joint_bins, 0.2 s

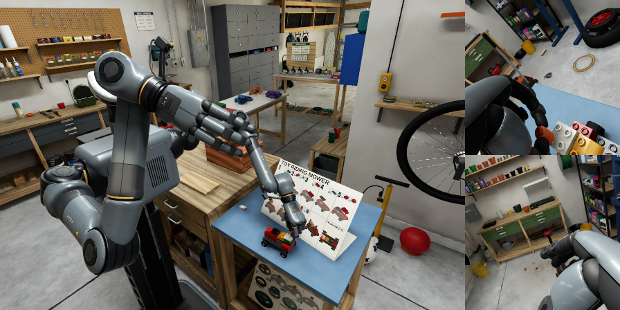R joints 78 17 -12 114 32 -114 101, 537 13 1528, 33 75 -57, 91 -41 -1, 96, tips 17 -13 122, 29 106 123, 6 107 125, -18 107 121. L joints 10 90 -47 112 70 -14 4, 498 381 918, 8 -3 -100, -87 48 -8, 3, tips 16 -31 107, 25 -57 109, 6 -45 64, -13 -42 57. Torso joints 773. Base. Camera 832 -306 1687, -61 65 -46, 75 66 -7

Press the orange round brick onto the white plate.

128 128 128 128 128 128 128 255 128 128 128 128 128 128 128 128 128 128 128 128 128 128 128 128 128 128 128 0 128 128 128 128 128 128 128 128 128 128 128 128 128 128 128 128
